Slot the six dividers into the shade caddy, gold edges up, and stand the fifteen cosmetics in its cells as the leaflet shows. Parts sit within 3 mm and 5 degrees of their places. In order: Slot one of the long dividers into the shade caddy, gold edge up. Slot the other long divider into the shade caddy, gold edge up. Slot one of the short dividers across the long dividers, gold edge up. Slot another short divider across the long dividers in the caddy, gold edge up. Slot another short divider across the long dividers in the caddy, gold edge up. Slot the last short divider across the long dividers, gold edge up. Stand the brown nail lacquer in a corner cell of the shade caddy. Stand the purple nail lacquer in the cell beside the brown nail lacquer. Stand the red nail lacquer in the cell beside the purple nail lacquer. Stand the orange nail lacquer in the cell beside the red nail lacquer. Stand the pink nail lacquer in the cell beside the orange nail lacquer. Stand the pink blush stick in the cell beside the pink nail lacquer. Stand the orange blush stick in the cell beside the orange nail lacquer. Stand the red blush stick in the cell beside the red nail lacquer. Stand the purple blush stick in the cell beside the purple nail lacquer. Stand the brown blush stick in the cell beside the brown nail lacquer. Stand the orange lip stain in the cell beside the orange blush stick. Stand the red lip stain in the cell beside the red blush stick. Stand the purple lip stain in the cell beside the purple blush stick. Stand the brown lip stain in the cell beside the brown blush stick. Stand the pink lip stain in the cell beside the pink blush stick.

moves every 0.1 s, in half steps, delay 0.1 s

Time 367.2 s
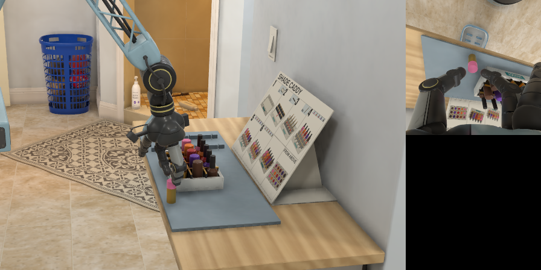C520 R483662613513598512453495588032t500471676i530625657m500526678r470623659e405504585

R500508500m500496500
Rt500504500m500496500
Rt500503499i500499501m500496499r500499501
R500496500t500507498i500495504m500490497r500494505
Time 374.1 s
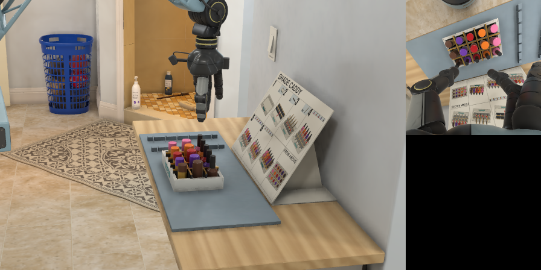C520 R503631658500600499513501599064t500455676i530623659m500543678r470620661e419508601

hold
Rr500503497
hold
Rr500503497
Rr500507494
hold
Rr500508493
Rr500503497
done
